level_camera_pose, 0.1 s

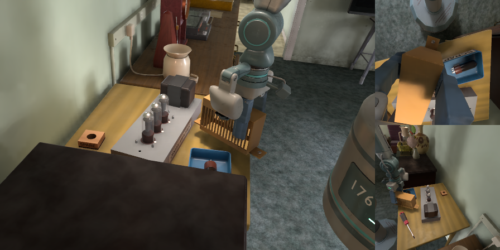R 155 423 607, 0 100 0, -67 0 -75, 62. Base. Camera 519, 4 56 83, 100 -7 0
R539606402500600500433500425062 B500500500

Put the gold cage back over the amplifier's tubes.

R535596402501600500428501431050
